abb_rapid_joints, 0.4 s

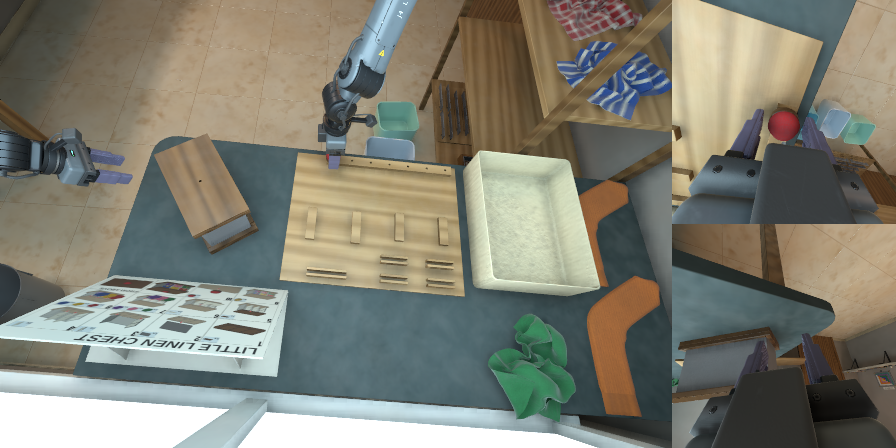R joints -32 33 -15 80 -53 -9 139, 62 -226 91, -9 61 -78, -99 -15 -1, 50. L joints 18 47 -94 80 -18 -32 -10, 174 300 37, 0 0 -100, -92 39 0, 56. Torso joints 717. Base. Camera 637 55 796, -32 21 -92, 39 92 7
T_ROB_R: MoveAbsJ [-32.2,32.8,-14.5,79.8,-52.7,-9.3,138.5], vmax, fine, tool0;
T_ROB_R: g_MoveTo 50.0;
T_ROB_L: MoveAbsJ [18.4,46.7,-93.7,80.4,-18.2,-31.6,-10.3], vmax, fine, tool0;
T_ROB_L: g_MoveTo 56.4;
Set_torso [717.4];
Set_base [0.0,0.0,0.0];

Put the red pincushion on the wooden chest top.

T_ROB_L: g_MoveTo 16.5;
Set_base [-0.1,0.1,0.0];
